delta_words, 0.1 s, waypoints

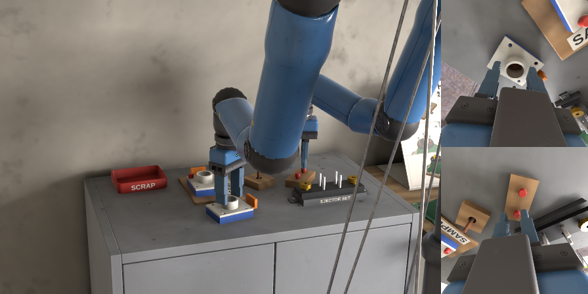R 200 677 1752, 0 100 0, 100 0 -7, 24. L 22 686 1565, 0 100 0, 60 0 80, 49. Base. Camera 1639, 0 34 94, 100 0 0

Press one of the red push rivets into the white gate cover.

R down 2 away 1 tipaway 0 L left 65 up 29 near 43 tipaway 0 B500500500
